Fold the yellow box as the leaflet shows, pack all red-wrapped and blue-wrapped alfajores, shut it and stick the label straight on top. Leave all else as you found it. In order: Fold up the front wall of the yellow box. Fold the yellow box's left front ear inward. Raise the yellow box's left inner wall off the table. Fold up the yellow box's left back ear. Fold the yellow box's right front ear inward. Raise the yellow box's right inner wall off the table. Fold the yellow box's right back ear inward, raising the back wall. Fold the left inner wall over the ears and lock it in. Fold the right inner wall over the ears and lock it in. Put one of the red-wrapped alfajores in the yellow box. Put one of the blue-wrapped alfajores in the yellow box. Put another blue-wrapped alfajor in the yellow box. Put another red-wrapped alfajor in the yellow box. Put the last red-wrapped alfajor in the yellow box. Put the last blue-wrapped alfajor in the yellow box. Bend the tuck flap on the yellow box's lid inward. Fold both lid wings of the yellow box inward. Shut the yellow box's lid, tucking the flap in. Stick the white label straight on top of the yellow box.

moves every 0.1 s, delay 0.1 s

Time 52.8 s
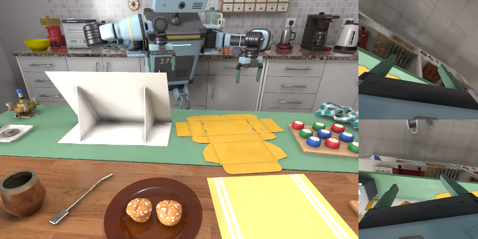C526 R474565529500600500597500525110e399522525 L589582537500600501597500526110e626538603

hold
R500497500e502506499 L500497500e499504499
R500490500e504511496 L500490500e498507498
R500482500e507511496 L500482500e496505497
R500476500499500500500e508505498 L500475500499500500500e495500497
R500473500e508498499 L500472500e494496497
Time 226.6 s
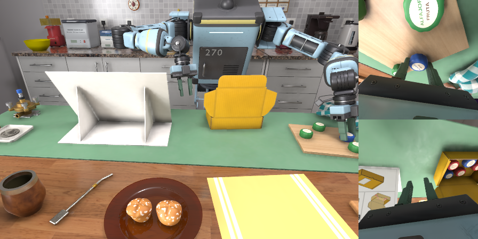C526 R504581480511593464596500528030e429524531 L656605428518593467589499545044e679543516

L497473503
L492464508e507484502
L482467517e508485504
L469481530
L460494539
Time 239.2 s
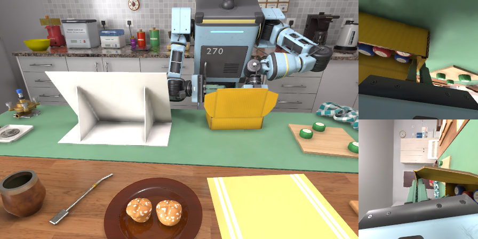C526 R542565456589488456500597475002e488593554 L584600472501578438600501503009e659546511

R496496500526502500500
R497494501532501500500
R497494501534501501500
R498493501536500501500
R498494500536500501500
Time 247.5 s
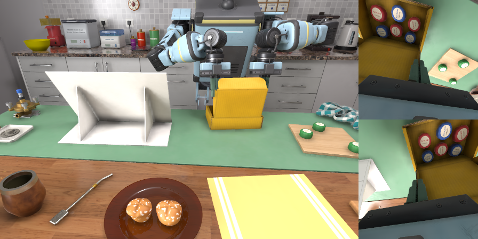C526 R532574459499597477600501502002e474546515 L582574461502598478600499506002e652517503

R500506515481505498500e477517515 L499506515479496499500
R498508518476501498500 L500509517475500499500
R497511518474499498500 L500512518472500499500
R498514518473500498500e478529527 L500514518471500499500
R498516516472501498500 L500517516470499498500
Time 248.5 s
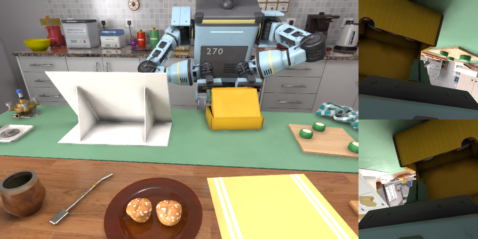C526 R532587474501539408600495499002e457568538 L581587476505539408600504508002e645533502

hold
hold
L500500500500500500500
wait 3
L500500500500500500514
hold
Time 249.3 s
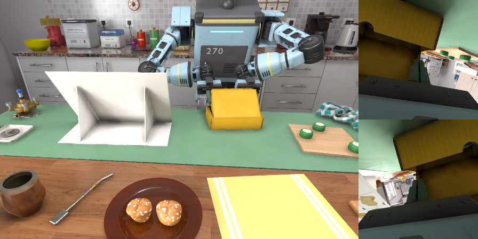C526 R532587474501537407600496499002e456569540 L581587476506538407600505508002e644534503

hold
hold
hold
L500500507502500501500
L499500518506500501500
L499499525509500500500e500501500
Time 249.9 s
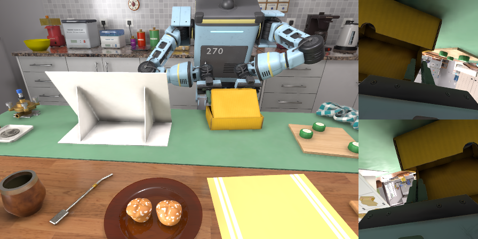C526 R532587474501538407600496499002e456569540 L581587478505540408600505508016e644535503

L500497527511500500500e501499500
L504497520513500500500e508496502
L509499509514500500500e518493504
L512499501514499501500e523489505
L512499499513500501500
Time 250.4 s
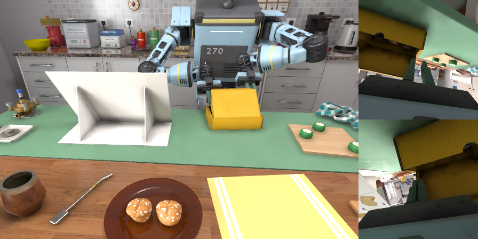C526 R532587474501538407600496499002e456569540 L584586488505560420600503509016e648533504

L512498500513500501500
L512498501514500500500
L513498500514500500500
L513497500513500501500
L510493497512501504500
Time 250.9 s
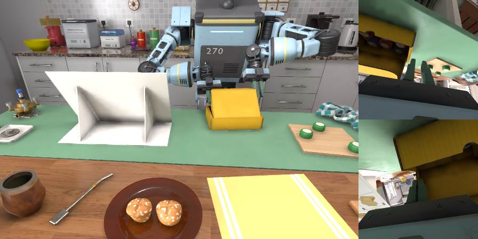C526 R532587474501538407600496499002e456569540 L591585488505578438599502510016e661528507

L507488492512503509500e530485517
L504483487510504514500e533485521
L501478484507505518500
L499476483506505519500
L498476482506505519500
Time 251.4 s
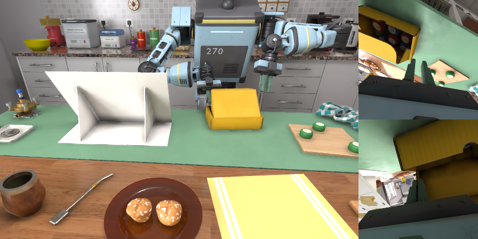C526 R532587474501538407600496499002e456569540 L593576483482587454597523505016e677521517

L493483481508506518500
L485493479510507516500
L477501476511508515500
L472506475512509514500
L470509475513509513500
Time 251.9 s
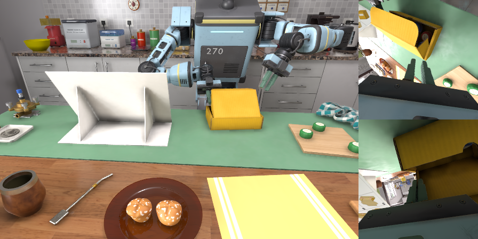C526 R532587474501538407600496499002e456569540 L585571471450583474585552502016e682522521

L470510476513509513500
L466512484511508511500e469517480
L461516496507505507500e470513483
R499500500500500499500 L465517505503502503500
L479515510
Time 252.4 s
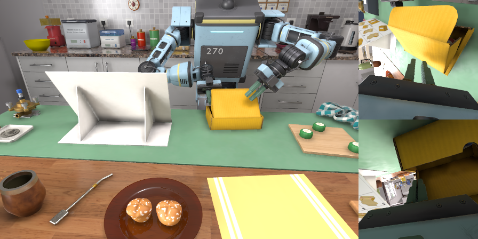C526 R532587474501538407600496499002e456569540 L566578463434575498575567502016e666531511

L491511509
L497505504500500501500
R500500500
hold
R500500500500500499514
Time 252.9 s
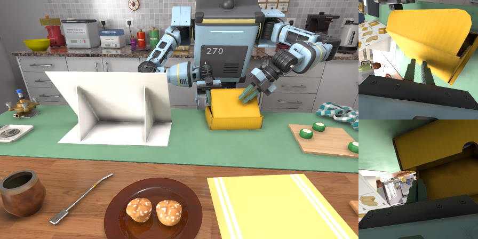C526 R532587475501538407600495499002e456569540 L563581465433574497574567503016e663533510

hold
R500500500500500500500
hold
hold
R500500507503500500500
R500499518506500500500
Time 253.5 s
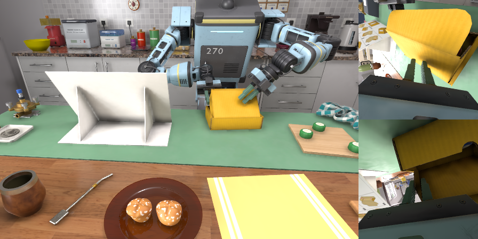C526 R532587475501537407600495499016e456569540 L563581465433574497574567503016e663533510

R498498525509500501500
R497497527512500501500e498497499
R494497519513500501500e496493496
R490498507514500501500
R488499500514500501500
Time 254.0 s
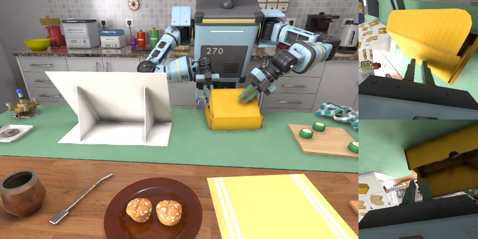C526 R531586485501551414600496499016e455568540 L563581465433574497574567503016e663533510

R487498499514500500500
R487498499514500500500
R487498499514500501500
R487498499514500501500
R487498500514500501500
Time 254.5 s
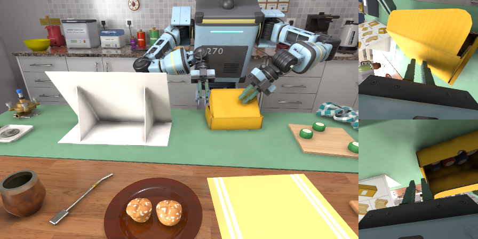C526 R524585486500574433600498497016e451563538 L563581465433574497574567503016e663534510

R490499503515499500500e495487495 L499503503
R494501508518498499500 L499506505
R497501514520497498500 L499509507
R500502518521496497500 L499510507
R501503519522495497500 L499510506
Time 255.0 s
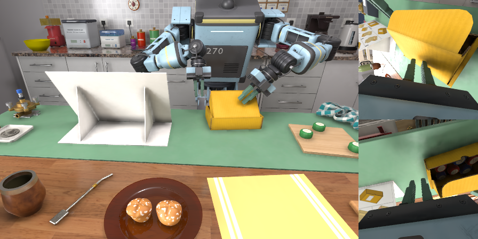C526 R519585489502591459600497499016e449557536 L562582467433574497574567503016e664534510

R502502520522495497500e499489493 L499510505
R509501519520496494500e500489492 L499509504
R519501516517497490500e505499495 L499506503
R532500511512497486500
R544499506506498482500
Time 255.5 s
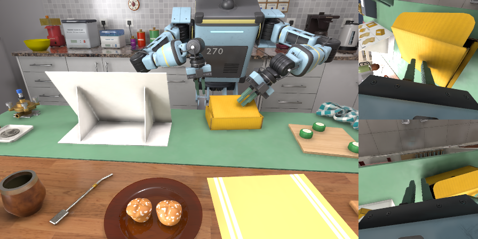C526 R524586499515599496599485504016e450555533 L562585468433574497574567503016e664536511

R551498503502500482500
R554498501501500486500
R548499499500500492500
R536500498500500497500
R521500498
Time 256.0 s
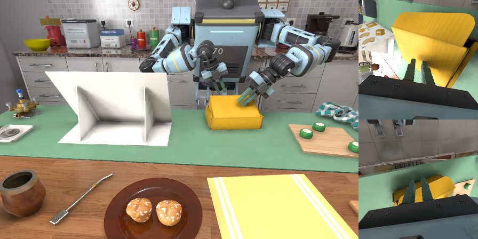C526 R548585501539592502592460505016e463563529 L562585468433574497574567503016e664536511

R508500500
hold
hold
hold
R500500499
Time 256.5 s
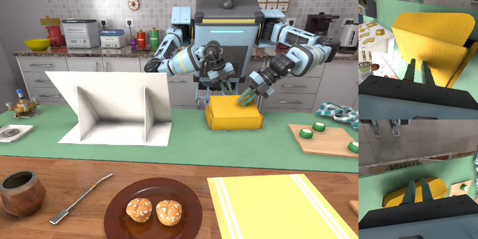C526 R556585500541591502591459504016e468563527 L562585468433574497574567503016e664536511

R500501499
R499506498 L499502501
R499511496
R499511493
R500509490
R501509489
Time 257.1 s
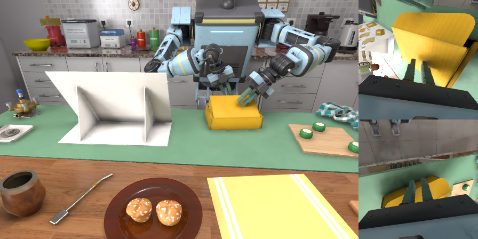C526 R555589499541591502591459504016e468564528 L562585468433574497574567503016e664536510

R501509489
R501506486
R501503484
R502500483
R502498484 L499504502
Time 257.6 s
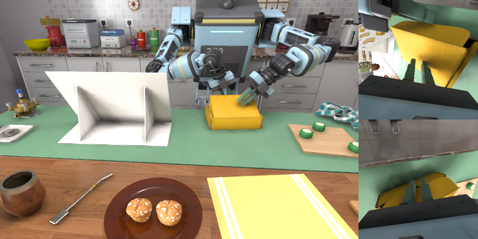C526 R555593493540591503591460504016e470565527 L562585468433574497574567502016e664535510

R501497490 L499506503
L499509504
L499510504
L499512504
L499512504
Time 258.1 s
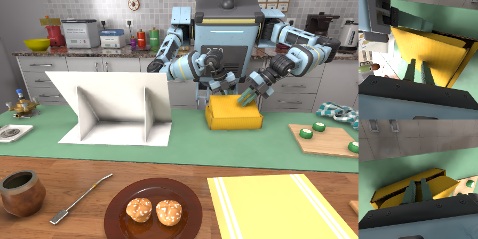C526 R556593489540591503591459504016e471564526 L562586468432574497574568502016e664536511

L499509502
L499510502
R499499498 L499511503
L499510502
hold
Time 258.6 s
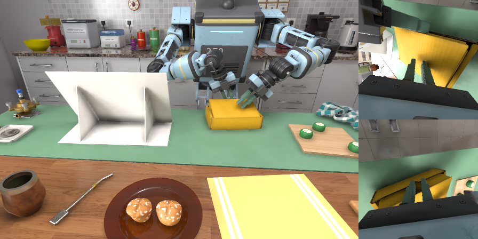C526 R556593490541591503591459504016e471564526 L562589469432574497574568502016e664537511

hold
R495496506499500500514
R490493515498499500500
R487495515493494503500 L499509501
R487496507487490506500 L499511501
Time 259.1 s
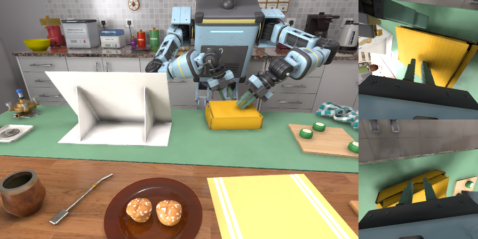C526 R554591493541591502591459505030e468564528 L562589470433574498574568503016e664538511

R488498500484487507500 L499514501
R489499496482486508500e489488498 L499513500
R489498495482485508500 L499512500
R489498495482485508500 L499514500500500499500
R489499494482486508500 L499516500
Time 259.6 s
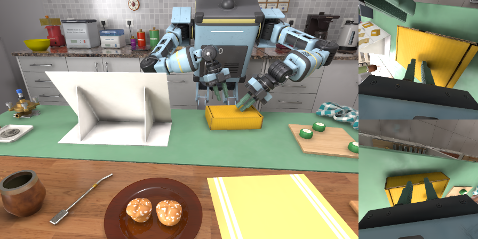C526 R548590494531594485591476534030e462559528 L562592470432574498574568503016e664540511

R489498494482486508500 L499517500
R489498494482486508500 L499517500
R490498493482485508500 L499515500
R490498493482485508500 L499507500e498498498
R490497494482486508500 L498496500e499492497
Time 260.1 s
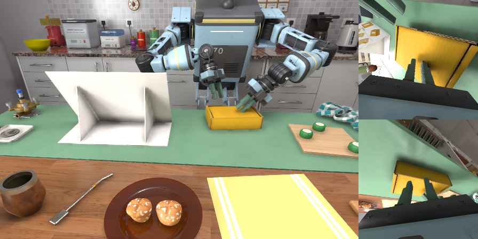C526 R542588491524588458577509563030e456556530 L562593470432573497573568502015e664540512

R491496494482486508500 L497481500500500496500
R491496495482486508500 L495468499500500493500
R491496496482486508500 L493470498501500488500
R491496497482485508500 L492479497501500485500
R491496496482485508500 L491484497501499483500
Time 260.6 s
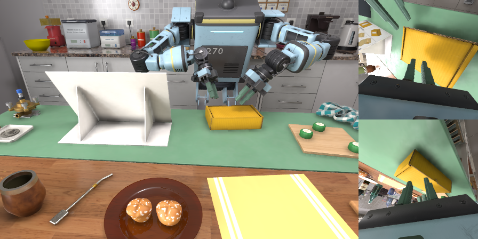C526 R537586488525574437553543573030e448553535 L560583469441581498581559503016e660531507

R491497496482486508500e482493514 L491485497501499483500
R492496497482486508500e482493515 L491484497501500483500
R492495497482486507500e482494517 L492484497501500483500
R492496497482485507500e482494519 L492483497501499483500e463473493
R492496498482485508500e483494520 L492485498501499484500
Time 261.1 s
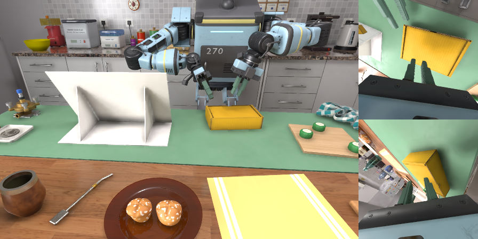C526 R532584486535554424525573563030e438550543 L556574468469595499595531504016e642517501

R492496498481486508500e485494519 L493487498500500487500
R493496498482486507500 L495492499500500491500
R491496499482486508500 L498496499
R485496500482486508500 L500498499500500499500
R469497505485488506500 L500500500
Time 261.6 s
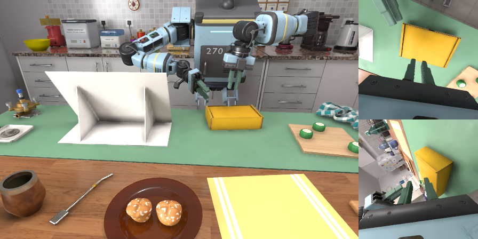C526 R528581485550534420497593537030e429546554 L552568467489599499599511505016e628509499

R454497509489491504500
R452500511494494503500
R460501510
R465500508499500500500
R465500507
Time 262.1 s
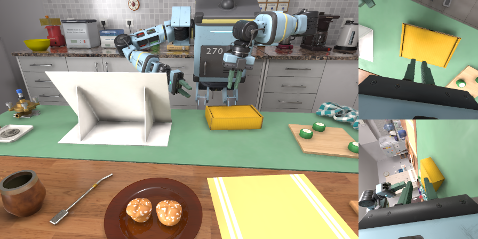C526 R507581490560525424485597520030e419538576 L552568467490599499599511505016e628509499

R467501507
R468501507500500500500
R469500507
R470500507
R459501510500501500500
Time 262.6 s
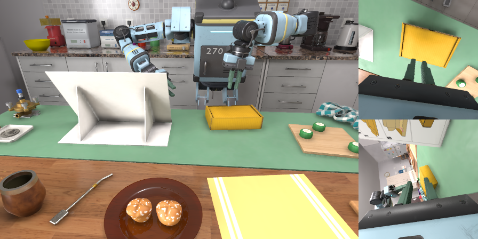C526 R490581494560524423485597519030e416527588 L552568467489599499599511505016e628509499

R445502515500502500500
R436502520499505499500
R435504524499508499500
R437505528499513499500
R438506531499517498500e504481515
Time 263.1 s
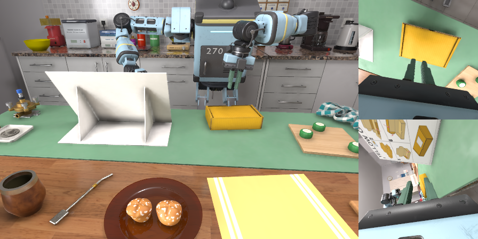C526 R459582504554523419487597519030e416511596 L552568467489599499599511505016e628509499

R438507533498520498500
R438507533498521499500
R437508534498521499500
R439509534498521498500
R439511524498518498500
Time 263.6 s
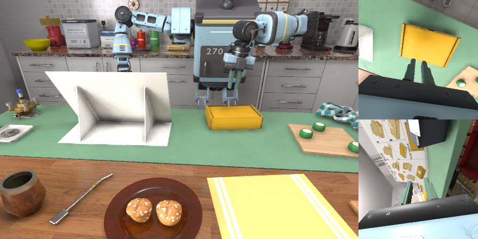C526 R428584521526520406496598520030e418503602 L552568467489599499599511505016e628509499

R440514509499513499500
R451513497499508500500
R466511490
R483508490
R494504495
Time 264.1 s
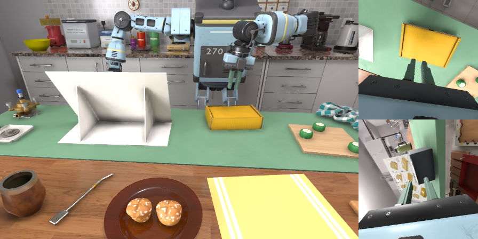C526 R397590528503517401501599517030e417510600 L552568467489599499599511505016e628509499

hold
hold
hold
hold
R503496492500499500500
R506493485
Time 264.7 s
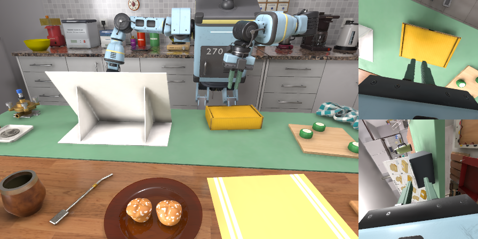C526 R396591527502517401502599517030e416511599 L552568467489599499599511505016e628509499

R506495482
R504498481500499500500
R502501482
R501502485
R501501491
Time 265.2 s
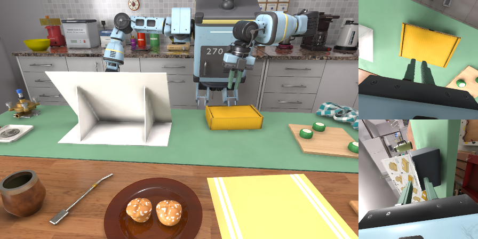C526 R398590518504517402501599517030e416512598 L552568467489599499599511505016e628509499

hold
R500500500
hold
R500501500500500499497 L500500500500500500497
hold
R500500500500500500497 L500500500500500500497
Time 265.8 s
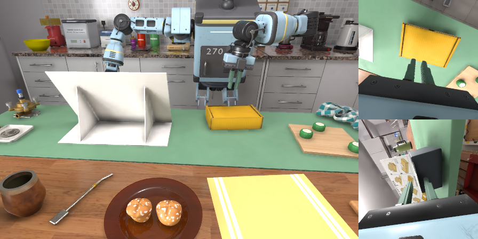C526 R398590515504517402502599517027e416513598 L552568467489599499599511505013e628509499

hold
R500500500500500500497 L500500500500500500497
hold
R500500500500500500497 L500500500500500500497
hold
